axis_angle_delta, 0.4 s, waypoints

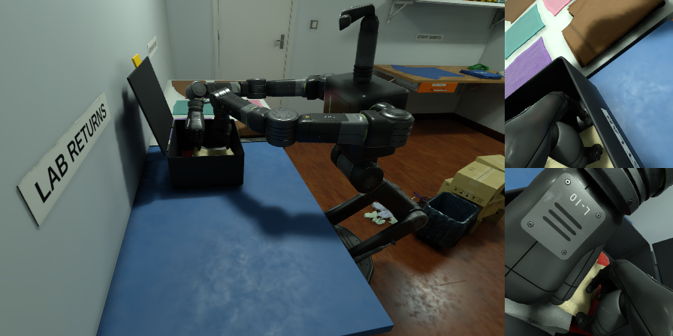R 628 -146 62, 7 0 -100, 1 100 0, 20, tips 15 23 124, 15 71 126, 7 44 74, -10 40 66, -21 39 60. L 510 -147 56, -5 29 -96, 1 96 29, 20, tips 15 -23 124, 15 -71 125, 6 -44 74, -10 -40 66, -21 -39 60. Base. Camera 615 850 577, -18 -82 -53, -98 18 5

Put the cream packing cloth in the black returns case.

right position: 0.1 0.1 2.9; rotation: -1.00 0.02 -0.04 0.3; gripper: 2.1; thumb: 0.0 0.0 0.0; index: 0.0 0.0 0.0; middle: 0.0 0.0 0.0; ring: 0.0 0.0 0.0; little: 0.0 0.0 0.0
left position: 0.1 0.2 3.3; rotation: -1.00 -0.08 -0.05 0.5; gripper: 2.1; thumb: 0.0 0.0 0.0; index: 0.0 -0.1 0.0; middle: 0.0 0.0 0.0; ring: 0.0 0.0 0.0; little: 0.0 0.0 0.0
base: -0.1 0.0 0.0
